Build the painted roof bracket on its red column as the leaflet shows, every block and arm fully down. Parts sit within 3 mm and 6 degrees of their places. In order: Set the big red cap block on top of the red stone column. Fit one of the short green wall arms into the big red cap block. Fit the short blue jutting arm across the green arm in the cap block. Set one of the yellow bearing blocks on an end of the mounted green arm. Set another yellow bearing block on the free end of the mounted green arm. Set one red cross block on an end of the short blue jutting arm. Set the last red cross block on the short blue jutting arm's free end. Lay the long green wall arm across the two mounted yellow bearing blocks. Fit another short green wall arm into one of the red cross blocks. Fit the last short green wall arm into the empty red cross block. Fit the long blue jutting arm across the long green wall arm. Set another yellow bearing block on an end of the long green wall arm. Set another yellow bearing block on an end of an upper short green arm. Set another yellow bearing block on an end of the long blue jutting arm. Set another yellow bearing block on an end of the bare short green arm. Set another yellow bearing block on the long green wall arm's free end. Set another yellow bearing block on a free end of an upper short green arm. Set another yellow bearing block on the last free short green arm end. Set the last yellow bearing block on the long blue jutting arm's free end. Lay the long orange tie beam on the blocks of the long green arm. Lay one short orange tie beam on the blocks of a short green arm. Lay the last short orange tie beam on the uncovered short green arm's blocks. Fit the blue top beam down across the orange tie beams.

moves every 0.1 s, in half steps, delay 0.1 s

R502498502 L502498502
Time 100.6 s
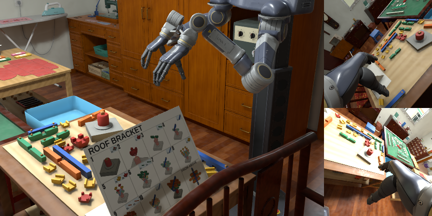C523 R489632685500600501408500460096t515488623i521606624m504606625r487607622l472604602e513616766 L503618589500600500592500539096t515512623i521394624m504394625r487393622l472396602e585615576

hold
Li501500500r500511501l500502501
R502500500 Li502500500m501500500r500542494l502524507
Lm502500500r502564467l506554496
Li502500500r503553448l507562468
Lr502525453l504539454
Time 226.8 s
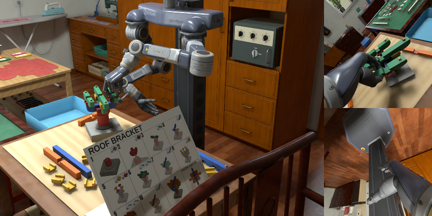C523 R484712738592513463504591541096t515488623i521606624m504606625r487607622l472604602e496667794 L441652639496600501593503536015t515467624i524438625m506438625r490457556l478458551e536609609

Lt500501500i500499500m500499500
Lt500502500i500498500m500498500
Lt500503500i500497500m500497500
Lt500503500i500496500m500496500
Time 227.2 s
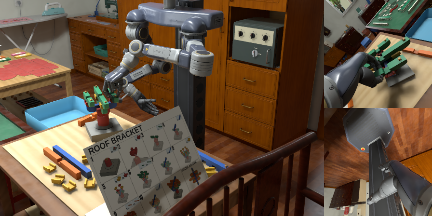C523 R484712738592513463504591541096t515488623i521606624m504606625r487607622l472604602e496667794 L441652639496600501593503536020t515470624i524436625m506435625r490457556l478458551e536609609

hold
Lt500503500r500502504l501502502
Lt500503500m500499500r500501504l500501503
Li500499500m500499500r500502507l500501504
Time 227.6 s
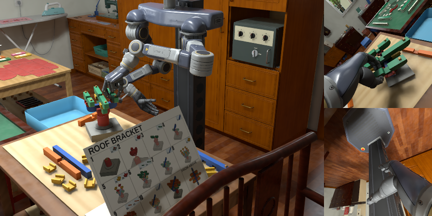C523 R484712738592513463504591541096t515488623i521606624m504606625r487607622l472604602e496667794 L441652639496600501593503536026t514473624i524432625m506432625r490459559l478459553e537609609

L502498502l500501503
L502492502r500500504l501503504
L502484502r500500502l501502503
L506470498r500500502l501501504
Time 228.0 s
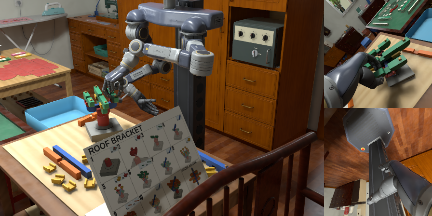C523 R484712738592513463504591541096t515488623i521606624m504606625r487607622l472604602e496667794 L441651639496600501593503536028t514475624i524432625m506431625r490459564l479461557e537608609

L513458491500498500500l500500502
L527450482500496500500r500500502e532476502
L540450471e547474507
L555460460500496498500
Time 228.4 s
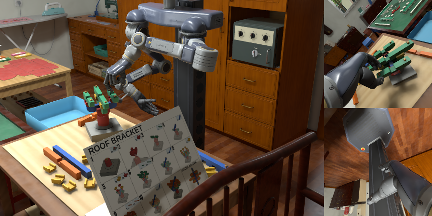C523 R484712738592513463504591541096t515488623i521606624m504606625r487607622l472604602e496667794 L446641634496600501593503538028t514475624i524432625m506431625r490459566l479462559e543604610

L569472451500494498500
L582486440500492500500e598516525
L594496432500492500500e607526537
L603498425500492498500e610528549
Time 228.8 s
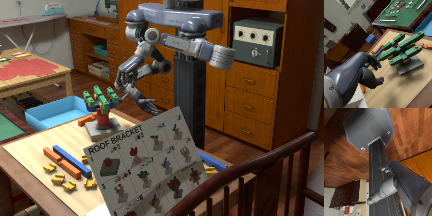C523 R484712738592513463504591541096t515488623i521606624m504606625r487607622l472604602e496667794 L464637621496600501590503543028t514475624i524432625m506431625r490459566l479462559e564607616

L609500420500490498500e598528557
L609500418500490498500e586532560
L609498418500490498500e576534561
L609498418498490498500e560526558
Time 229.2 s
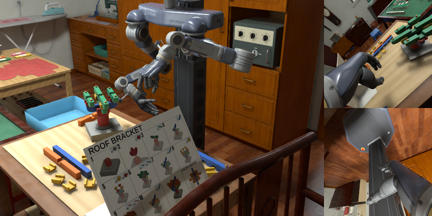C523 R484712738592513463504591541096t515488623i521606624m504606625r487607622l472604602e496667794 L488637603497600501587502549028t514475624i524432625m506431625r490459566l479462559e584614629

L609498418498490496500e548520551
L609500420500490496500e537514544
L609500420500490498500e529512536
L607502421500490498500e520508527
